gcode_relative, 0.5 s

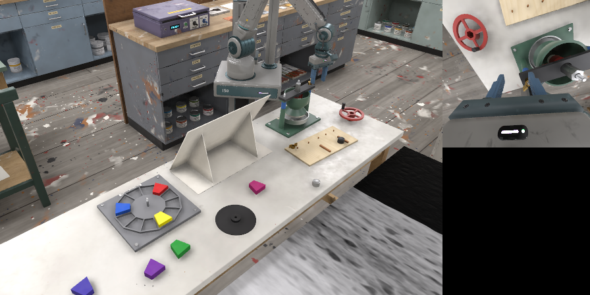R 238 385 207, -2 0 -100, 56 -83 -1, 51. Base. Camera 1891 156 952, -81 -12 -58, -14 99 0

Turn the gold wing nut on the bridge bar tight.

G91 G1 X-32.9 Y-30.0 Z-0.8 A0.7 B-0.2 C15.2 S51.8
M100 (base) 0.2 0.0 -0.1
